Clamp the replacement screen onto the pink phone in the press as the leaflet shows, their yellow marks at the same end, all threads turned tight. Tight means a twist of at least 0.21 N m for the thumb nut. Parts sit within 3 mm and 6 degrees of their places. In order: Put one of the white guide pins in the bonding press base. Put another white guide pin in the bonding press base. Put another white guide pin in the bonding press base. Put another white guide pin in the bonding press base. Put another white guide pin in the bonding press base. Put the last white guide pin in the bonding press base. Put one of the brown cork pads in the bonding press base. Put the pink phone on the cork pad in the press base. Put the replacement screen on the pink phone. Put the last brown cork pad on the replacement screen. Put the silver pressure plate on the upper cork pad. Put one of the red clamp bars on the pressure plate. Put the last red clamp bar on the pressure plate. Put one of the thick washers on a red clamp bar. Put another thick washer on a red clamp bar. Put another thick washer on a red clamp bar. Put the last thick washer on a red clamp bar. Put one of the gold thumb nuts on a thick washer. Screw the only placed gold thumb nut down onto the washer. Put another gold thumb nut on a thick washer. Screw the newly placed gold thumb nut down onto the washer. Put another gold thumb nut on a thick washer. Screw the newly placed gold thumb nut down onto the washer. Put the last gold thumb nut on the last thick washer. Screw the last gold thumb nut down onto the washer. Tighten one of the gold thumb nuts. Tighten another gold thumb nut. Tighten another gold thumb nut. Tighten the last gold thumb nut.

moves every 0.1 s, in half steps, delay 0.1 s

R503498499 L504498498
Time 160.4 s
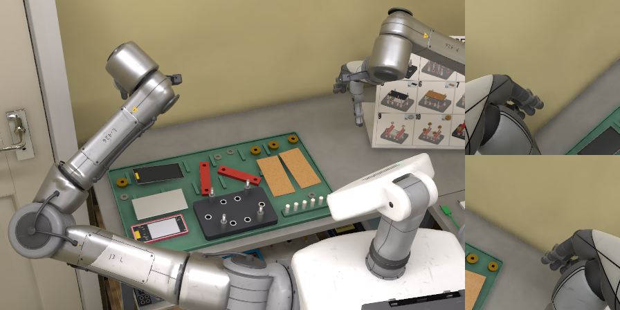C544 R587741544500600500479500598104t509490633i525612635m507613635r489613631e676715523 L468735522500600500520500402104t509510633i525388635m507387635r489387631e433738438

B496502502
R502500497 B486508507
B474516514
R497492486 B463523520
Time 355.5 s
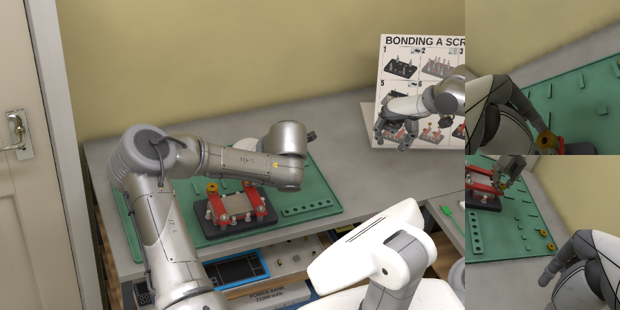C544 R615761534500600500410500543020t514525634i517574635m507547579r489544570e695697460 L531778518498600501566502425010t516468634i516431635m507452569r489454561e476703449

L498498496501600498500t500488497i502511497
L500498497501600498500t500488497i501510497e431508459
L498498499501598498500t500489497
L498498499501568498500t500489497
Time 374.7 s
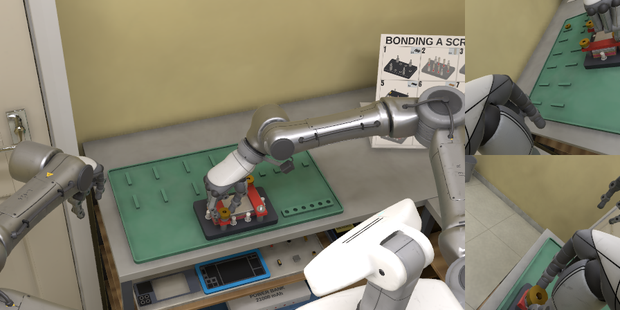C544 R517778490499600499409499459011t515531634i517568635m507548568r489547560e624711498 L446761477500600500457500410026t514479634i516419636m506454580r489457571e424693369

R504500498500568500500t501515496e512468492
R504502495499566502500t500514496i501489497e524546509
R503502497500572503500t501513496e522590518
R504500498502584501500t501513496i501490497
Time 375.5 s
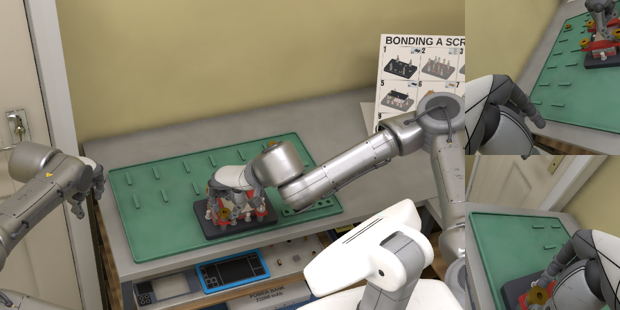C544 R517778490498600501415498553011t515531634i517568635m507548568r489547560e626715499 L446761477500600500457500410026t514479634i516419636m506454580r489457571e424693369

Rt501518495
Rt500512497i501490497
Rt500503500i500498500
Rt500499500i501500500
Ri501501500
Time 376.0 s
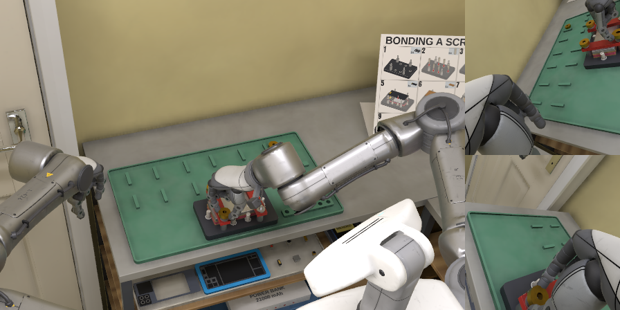C544 R517778490498600501415498553013t515530634i517570635m507548568r489547560e626715499 L446761477500600500457500410026t514479634i516419636m506454580r489457571e424693369

Rt500499500
Ri500501500
R504498498t500497500i500504500
Rt499493500i499508500m500499505r500498504
Rt499492500i499509500m500499506r500497507
Rm500500506r500497507
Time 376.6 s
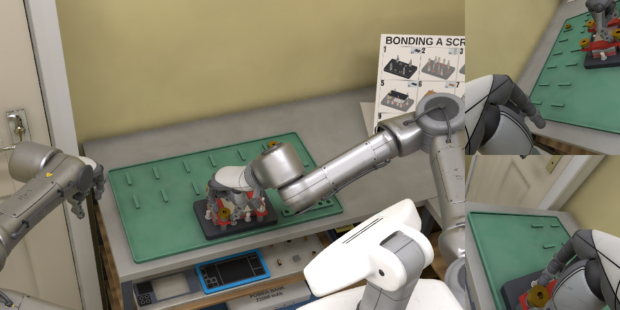C544 R517778490498600501415498553019t515526634i517574635m507548569r489546561e626715499 L446761477500600500457500410026t514479634i516419636m506454580r489457571e424693369

Rm499500507r500499506
Rm499500506r500500504
R504498498
R507498495m500500502
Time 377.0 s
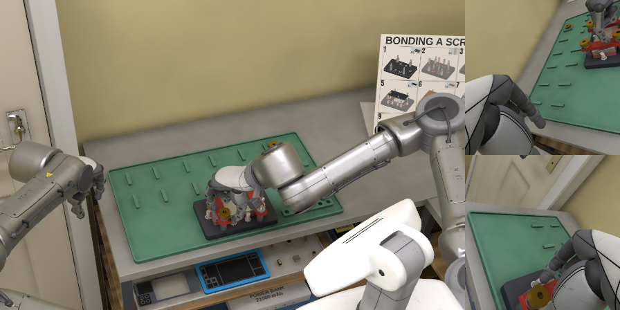C544 R517778490498600501415498553027t514521634i516581635m506547579r489544570e626715499 L446761477500600500457500410026t514479634i516419636m506454580r489457571e424693369

R511498493r500500501
R512498492
R512498492
R512498492
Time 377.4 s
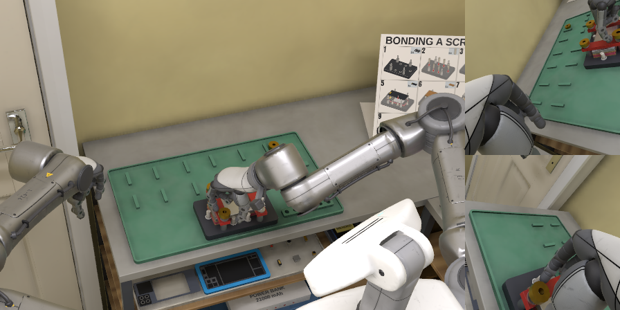C544 R519778489498600501415498553027t514521634i516581635m506547580r489544571e627716499 L446761477500600500457500410026t514479634i516419636m506454580r489457571e424693369

R515498494
R530500504
R542500509i500496500
R545500498i500492500
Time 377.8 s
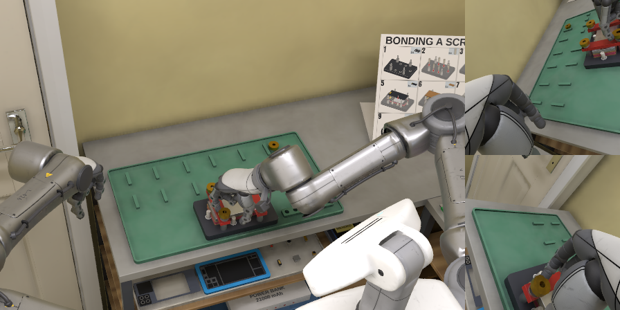C544 R522778488498600502415498553030t514521634i516587636m506547580r489544571e631716499 L446761477500600500457500410026t514479634i516419636m506454580r489457571e424693369

R536500481i501490500
R515498466i502490499
R492498460
R471500466
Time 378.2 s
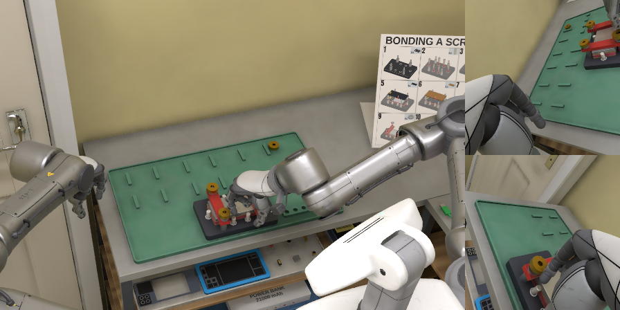C544 R528778485498600502415497553025t514521634i516577635m507547580r489544571e635716498 L446761477500600500457500410026t514479634i516419636m506454580r489457571e424693369

R460500480i500502500
R462500500i499505501
R473500517i499505501
R493500531i499505501
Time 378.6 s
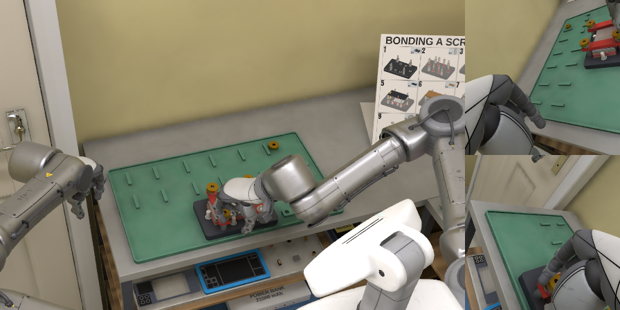C544 R520779482499600501415498553026t514521634i517578635m507547580r489544571e626717499 L446761477500600500457500410026t514479634i516419636m506454580r489457571e424693369

R515498535e520496498
R535498534e541492497
R545500521500500500500i498498500
R545500498i499494499
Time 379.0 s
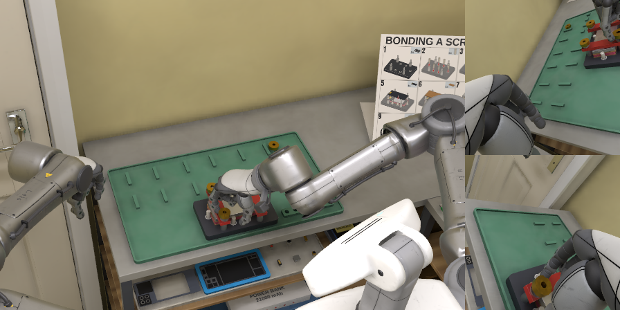C544 R522778488498600501415498553030t514521634i517587636m506547580r489544571e631716499 L446761477500600500457500410026t514479634i516419636m506454580r489457571e424692369

R535500480i500492499
R515498466i501493499
R492498460i501493500
R471500463
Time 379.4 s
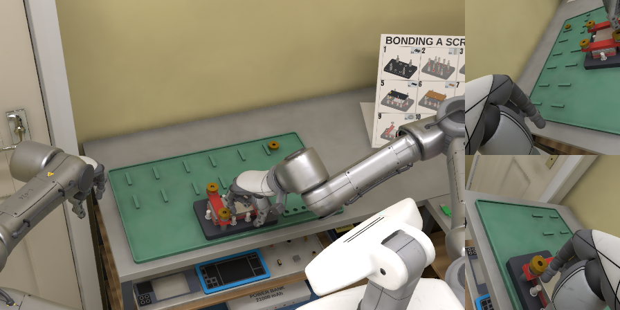C544 R529779486498600501415498553027t514521634i515581635m507547580r489544571e636716498 L446761477500600500457500410026t514479634i516419636m506454580r489457571e424692369

R459500477i501500500
R460500498i501504501
R470500517i500506501e472494500
R492500529i500505501
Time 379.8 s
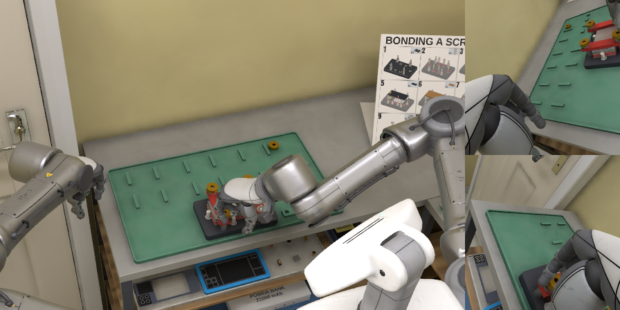C544 R520779482499600501415498553025t514521634i517576635m507547580r489544571e626717499 L446761477500600500457500410026t514479634i516419636m506454580r489457571e424693369

R514498537i499505500
R535498534i498504500
R546500522
R546500501i499494499
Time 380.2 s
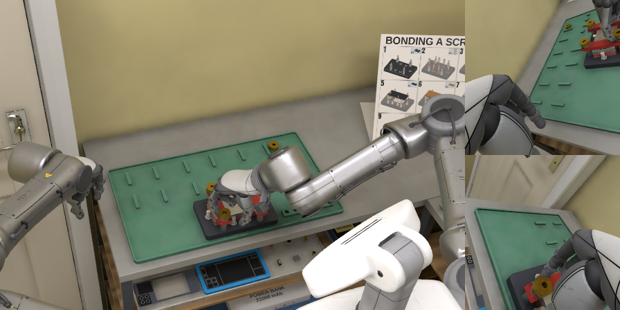C544 R522779488498600501415498552030t514521634i517588636m506547580r489544571e631716499 L446761477500600500457500410026t514479634i516419636m506454580r489457571e424693369

R535498480i500492499
R514498465i501494499
R490498458i501494500
R471500463
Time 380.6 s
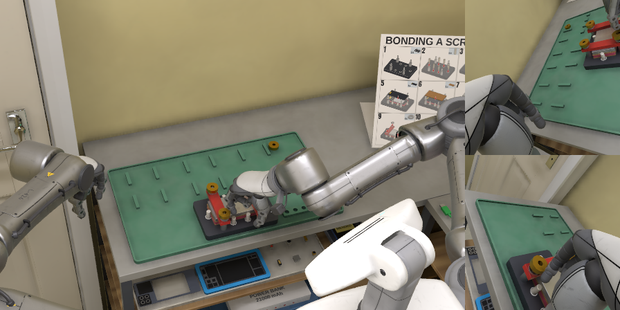C544 R529779486498600501415498553027t514521634i515581635m507547580r489544571e636717498 L446761477500600500457500410026t514479634i516419636m506454580r489457571e424693369

R458500479i501501501
R460500498i501504501e456498503
R470500517i500507501e473496501
R493500531i500505501e500500500
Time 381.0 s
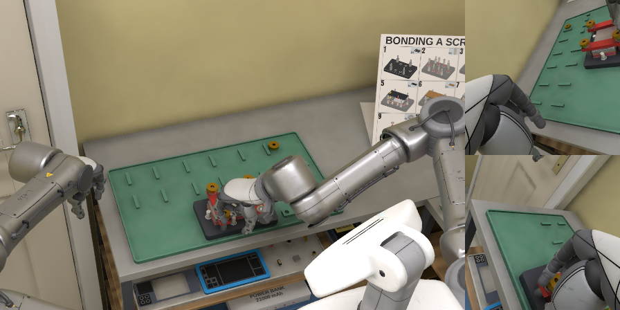C544 R520779482499600501415498553025t514521634i517577635m507547580r489544571e626717499 L446761477500600500457500410026t514479634i516419636m506454580r489457571e424692369

R515498535i499504500e524498499
R533498532i499502500
R543498520i498497500
R545500498i499493500
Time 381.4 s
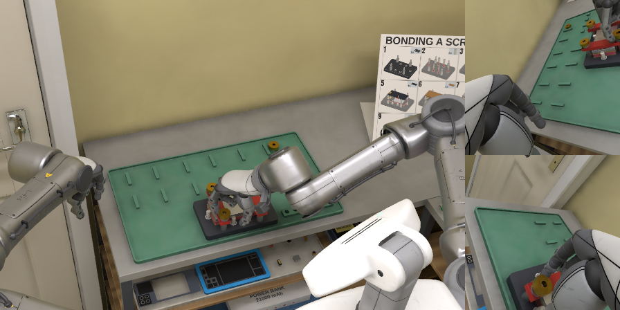C544 R522779488498600501415498552031t514521634i517588636m506547580r489544571e631716499 L446761477500600500457500410026t514479634i516419636m506454580r489457571e424693369

R535500480i500491499
R514498465i501492499
R492498460i501493499
R471498463i502496500
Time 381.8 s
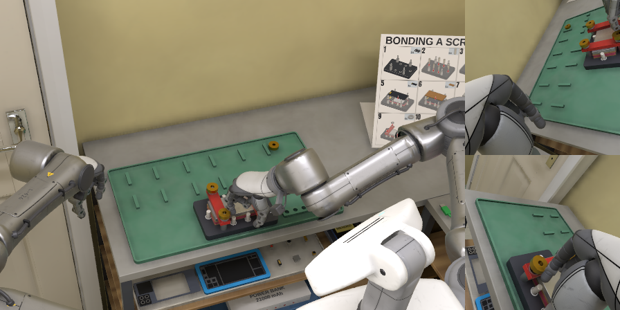C544 R528779485498600501415498553026t514521634i515579635m507547580r489544571e635717498 L446761477500600500457500410026t514479634i516419636m506454580r489457571e424693369

R461500475
R460500498i500505501
R470500517i500506501e472494500
R492498529i499505501
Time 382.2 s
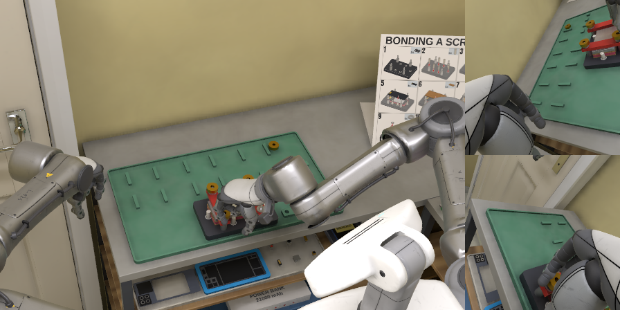C544 R520779482499600501415498553025t514521634i517576635m507547580r489544571e626717499 L446761477500600500457500410026t514479634i516419636m506454580r489457571e424693369

R509498533i499505500
R512498523i498504500
hold
hold
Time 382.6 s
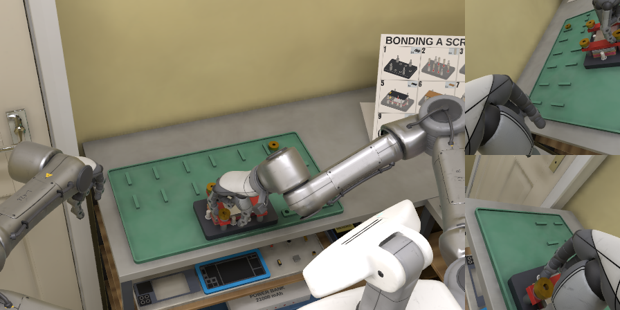C544 R520780488498600501415498552029t514521634i516584636m506547580r489544571e628717499 L446761477500600500457500410026t514479634i516419636m506454580r489457571e424693369

Ri499496500
R508498499
R522496505i500495499
R534496509i500493499
